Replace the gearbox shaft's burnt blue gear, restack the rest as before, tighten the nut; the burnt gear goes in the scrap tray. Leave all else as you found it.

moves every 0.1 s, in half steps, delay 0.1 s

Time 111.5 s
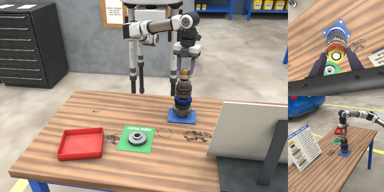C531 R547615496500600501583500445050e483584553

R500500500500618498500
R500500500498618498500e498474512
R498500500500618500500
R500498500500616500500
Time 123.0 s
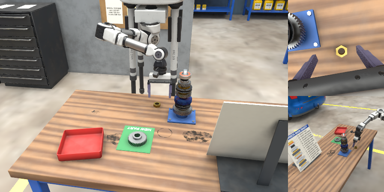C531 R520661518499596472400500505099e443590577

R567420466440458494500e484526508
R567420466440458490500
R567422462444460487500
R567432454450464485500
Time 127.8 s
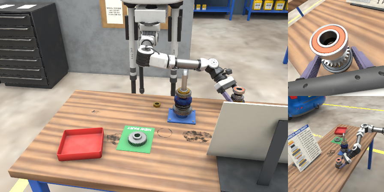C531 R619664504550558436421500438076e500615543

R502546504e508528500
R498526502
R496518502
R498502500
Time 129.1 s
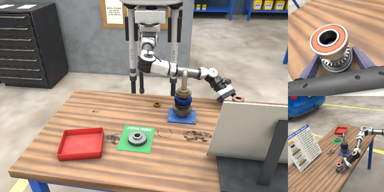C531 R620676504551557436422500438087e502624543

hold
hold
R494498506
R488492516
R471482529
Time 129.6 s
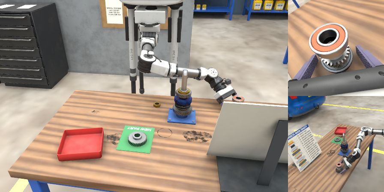C531 R620676504551557436422500438098e502625544

R453470547500502500500
R425462552500504500500e432472510
R401456548500506500500e412464516
R383456533500510500500e395464523
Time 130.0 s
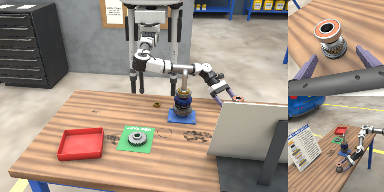C531 R611670513551557435421500438098e492622545

R373462521500512500500
R370456511500512500500e383462547
R370460511500512502500e383460557
R370458507500512502500e388458567
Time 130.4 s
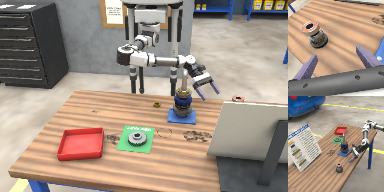C531 R586662518546557432417500444098e470615551

R372454499502512500500e388458581
R374446487502514500500e400452587
R381444473500514500500e412452592
R399442453500512500500e438452578
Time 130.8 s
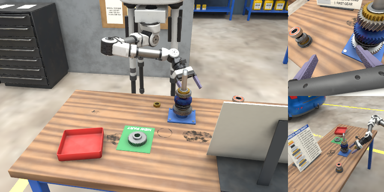C531 R560652518540557428412500452098e447606567

R426452434500510500500e467462551
R462466421500508500500e498476512
R498484412e525492475
R518496422e535500461
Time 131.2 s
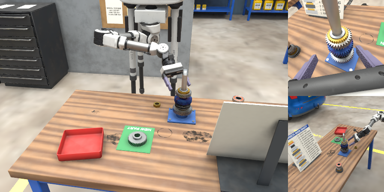C531 R544642506534557425409500458098e439598578

R519502444
R511502470
R504500488
hold
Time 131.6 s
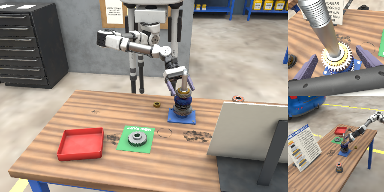C531 R547642494534557425409500459098e444599572

hold
hold
R500500500500502500466
hold
hold
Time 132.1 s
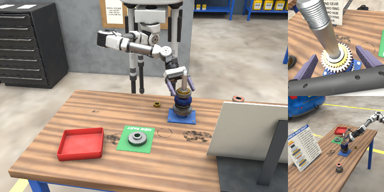C531 R547642494533557425409500459098e444599572

hold
hold
hold
hold
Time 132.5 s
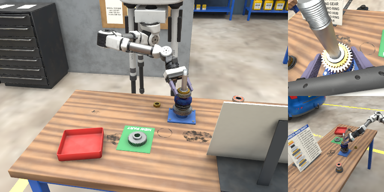C531 R547642494533557425409500459074e444599572

hold
R500494500
R500480500
R500452500
R500420502
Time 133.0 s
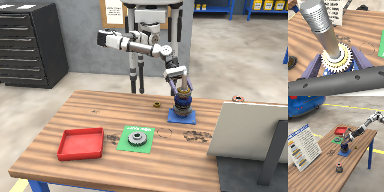C531 R547640494533558425409500459074e445598572

R500392502e507434520
R500380500e506456514
R500376500e506472508
R500382500e508490498
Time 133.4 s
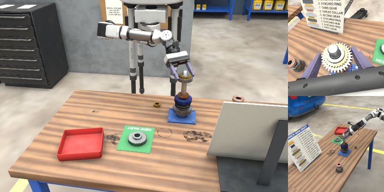C531 R547619494533558425409500459074e445588575

R510396496e516494486
R526422491498498500500e529494475
R554458481498496500500e547486463
R585490472498492500500
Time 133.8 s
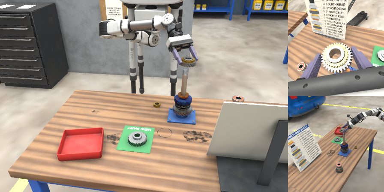C531 R551600493534558426409500458074e449586573

R605522469500490500500
R611550467500490500500
R601578473498492500500
R583600478498492500500
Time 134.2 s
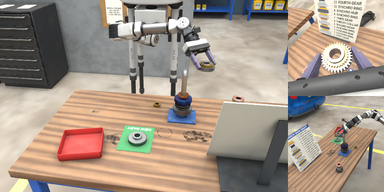C531 R572606486539558428412500453074e463586561

R566616484
R554624485500494500500
R552626487
R548628487500494500500e539566473
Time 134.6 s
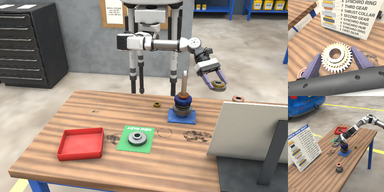C531 R585630482541558430414499449074e474597552

R548628489498494498500e543556477
R546628489e540560481
R540622493500496500500
R530614497500496500500
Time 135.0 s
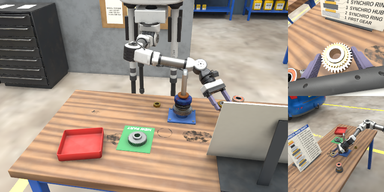C531 R595656479543557430415500447074e483610547

R516594498
R508568502
R502542502e506524500
R500522504
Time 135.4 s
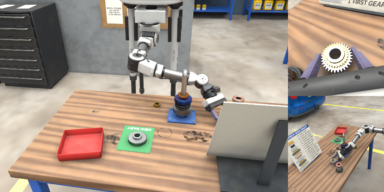C531 R598674478544557431416500446074e488623546

R498512502
hold
hold
R500506502500500502521
hold
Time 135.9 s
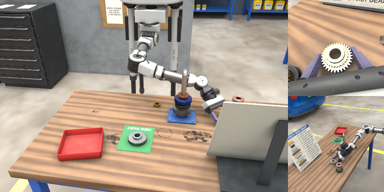C531 R598676478545557431416500446074e488625546

hold
hold
hold
hold
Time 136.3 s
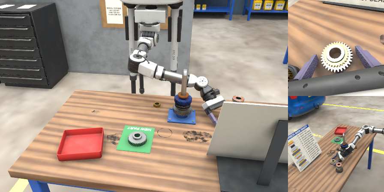C531 R598676478544557431416500446095e488625546

R496498504
R490494514
R479486531
R467476553500502500500
R452466573500504500500e442482517
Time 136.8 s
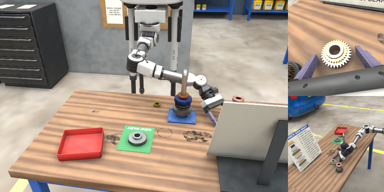C531 R596675481544557431416500446095e485625546

R444458591500506500500e435476520
R437454598500506500500e427474526
R435454602500506500500e433474528
R433452600500506500500e433470530
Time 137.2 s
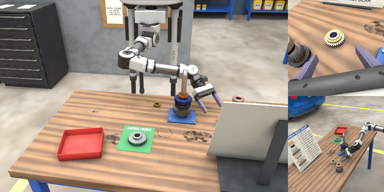C531 R585667499542557429414500449095e472621551

R433454598
R426450576502506500500
R417452546502506500500e427462552
R408452506500506500500e418458566
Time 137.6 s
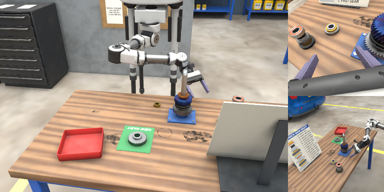C531 R571657518539557428412500452095e458615558

R401454467500504500500e412458580
R403458440500504500500e426462578
R418460424500504500500
R448472419500504500500
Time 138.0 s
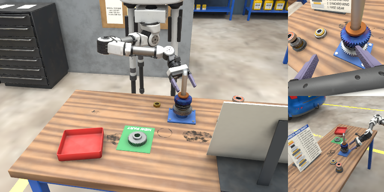C531 R552648514537557427411500455095e442607573

R480484413
R506494426
R513500448
R511502472e518494482
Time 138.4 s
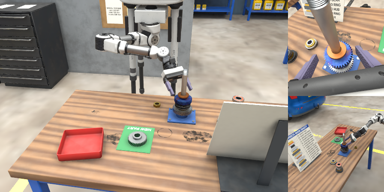C531 R546644497536557426410500456095e441605574

Re510492492
hold
hold
R500500500500500500460
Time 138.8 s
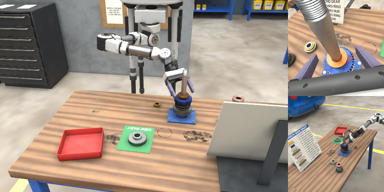C531 R547644494536557426410500457095e443604572

R500500500500500500460
R500500500500500500460
hold
R500500500500500500460
R500500500500500500460
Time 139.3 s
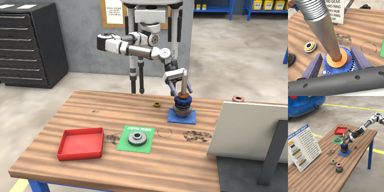C531 R547644494536557426410500457065e443604572

R500500500500500500460
R500500500500500500460
R500500500500500500460
R500500500500500500490
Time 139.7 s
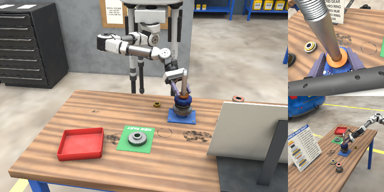C531 R547644494536557426410500457053e443604572

R500494500500500500490
R500480500500500500490
R500454500
R500426500
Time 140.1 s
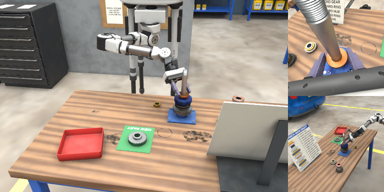C531 R547643494536557426410500456052e443603572

R500400500
R500386500e512428516
R500380498
R500380498e512456508
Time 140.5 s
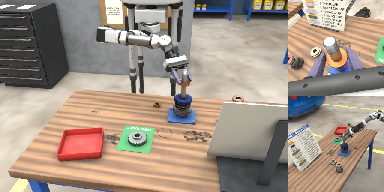C531 R547624494536557426410500457052e444592574

R504394500e512484496
R514416504e518488488
R536448511500498500500e526486481
R567478522500494500500e541508457
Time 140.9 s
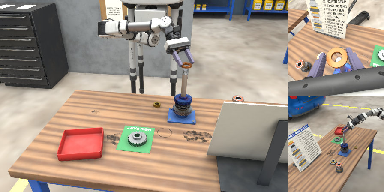C531 R548603494536557426410500456052e447586575

R591514530500490500500e549522445
R603548535500488500500
R593578532498490500500
R575602528498492500500
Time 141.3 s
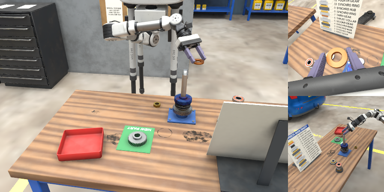C531 R565604500540558429413500451052e456588565

R558618519500494500500
R548626517500494500500
R544628517500494500500
R544628517e529570469
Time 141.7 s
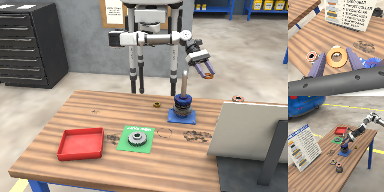C531 R578627504543557430415499447052e463597557

R544628517500496500500e537572471
R542628517500496500500e539578475
R534622513500496500500
R524612511e520576491
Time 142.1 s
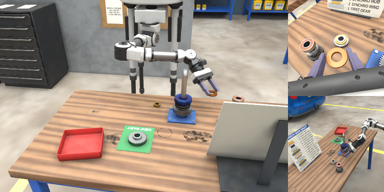C531 R587654507545557431417499445052e471612551

R514592506500498500500e514560496
R506566504e506542500
R500542502e500528502
R498522500e500516502
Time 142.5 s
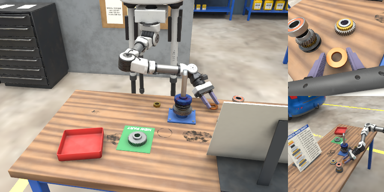C531 R591673508546557432418499443052e474626550

R500514500e500506500
R500506500e500502500
hold
hold
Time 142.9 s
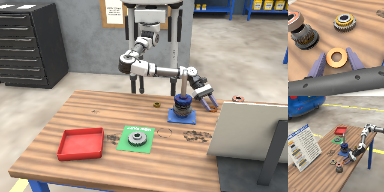C531 R591676508546557432417500444052e474628550

hold
R500504500502500500521
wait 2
R500504500500500502500
hold
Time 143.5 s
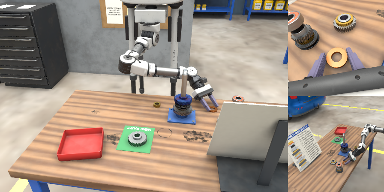C531 R591676508547557432417500444053e474628550

hold
hold
hold
R498494504
R494484510
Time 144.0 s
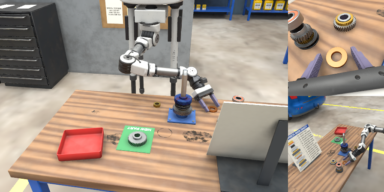C531 R590676508546557432418500443073e474628550

R485464522
R475440535
R457420541e456444517
R435408536500504500500
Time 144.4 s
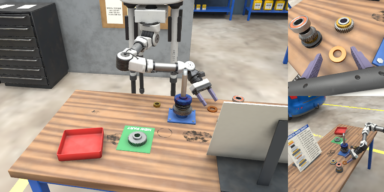C531 R587668514546557432418500443073e471624551

R412412518500508500500e417432546
R394428491500510500500e406442562
R381442471500512500500e402454576
R377448461500514500500e408462582
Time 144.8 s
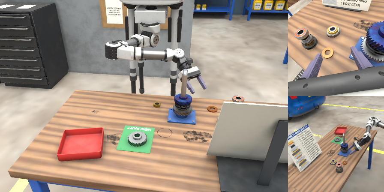C531 R568651516543557430415499448073e456611560

R387460455500512500500e424468578
R407470448500510500500
R440488438500508500500
R478508427500506500500
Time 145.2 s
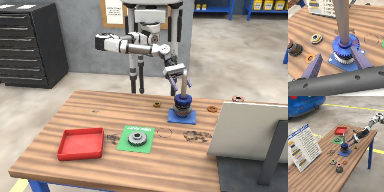C531 R547644506537557427411500455073e440605575

R504520432
R513520450
R511512472e516502482
Re508496492
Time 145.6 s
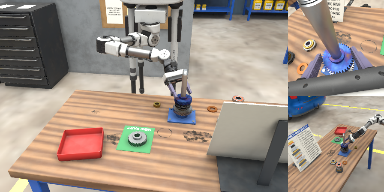C531 R547647494536557426410500456073e442608572

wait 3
R500500500500500500460
R500500500500500500460
R500500500500500500460
hold
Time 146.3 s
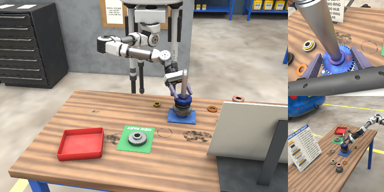C531 R547647494536557426410500457073e443607571

R500500500500500500460
R500500500500500500460
R500500500500500500490
R500500500500500500490
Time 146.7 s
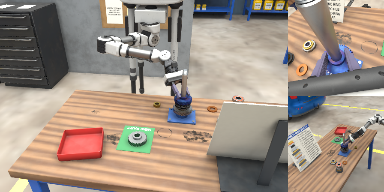C531 R547647494536557426410500456041e443607571

R500498500500500500490
R500488500
R500470500
R500436500
R500410500
R500388500e504430516
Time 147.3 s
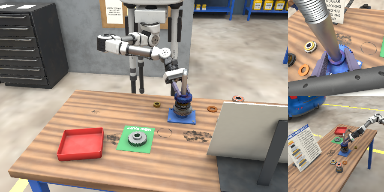C531 R547642494536558427410500456041e443603572

R500380500e508426518
R498374500e512430518
R498378500e510448514
R498386500e510480500
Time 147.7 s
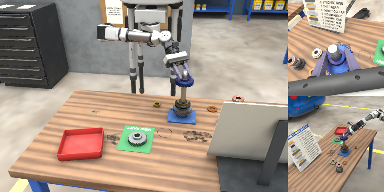C531 R547619494535558427410500456041e445589575

R494400498498502500500e510492494
R478428487
R455456477498504498500
R423482464500508498500
